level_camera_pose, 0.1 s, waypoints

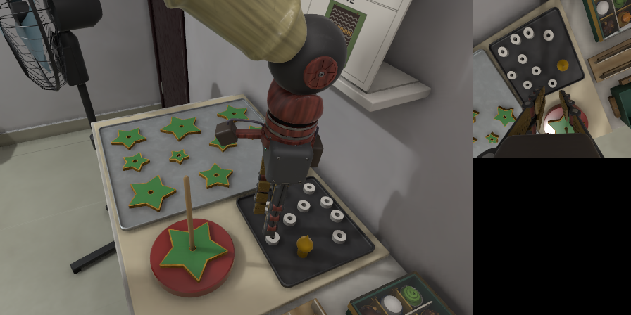R 70 412 332, -4 100 2, 1 2 -100, 32. Camera 497, 3 65 76, 100 -4 0
R518603333496600502501502400032

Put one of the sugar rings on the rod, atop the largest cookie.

R523608333493600501490500400032
